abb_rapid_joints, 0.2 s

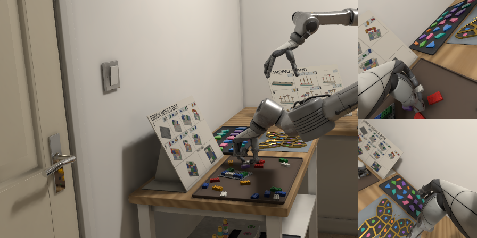R joints 35 103 -27 112 -93 58 -149, 526 -422 297, 0 0 -100, 100 0 0, 104, tips 9 -10 133, 25 112 135, 7 113 135, -11 113 131. L joints 61 25 -79 94 30 -61 65, 651 -66 12, 0 0 -100, -88 47 0, 10, tips 17 -32 122, 18 -70 124, 7 -47 80, -11 -43 71. Torso joints 721. Camera 469 1637 528, 24 -95 -19, -97 -23 -6
T_ROB_R: MoveAbsJ [35.1,103.0,-27.4,112.3,-92.5,58.3,-149.3], vmax, fine, tool0;
T_ROB_R: g_MoveTo 103.7;
T_ROB_R: Set_thumb [8.8,-10.0,133.1];
T_ROB_R: Set_index [24.9,112.3,134.9];
T_ROB_R: Set_middle [6.5,112.7,135.3];
T_ROB_R: Set_ring [-11.4,113.1,131.3];
T_ROB_L: MoveAbsJ [60.5,25.2,-79.0,93.7,30.2,-60.8,64.6], vmax, fine, tool0;
T_ROB_L: g_MoveTo 10.4;
T_ROB_L: Set_thumb [16.6,-32.0,122.4];
T_ROB_L: Set_index [18.3,-70.0,124.0];
T_ROB_L: Set_middle [6.5,-47.2,79.9];
T_ROB_L: Set_ring [-11.0,-43.4,71.5];
Set_torso [721.3];

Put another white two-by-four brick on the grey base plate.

T_ROB_L: g_MoveTo 3.6;
T_ROB_L: Set_thumb [17.6,-37.0,122.4];
T_ROB_L: Set_index [18.3,-65.0,124.0];
T_ROB_L: Set_middle [6.5,-47.2,80.1];
T_ROB_L: Set_ring [-11.0,-43.7,71.2];
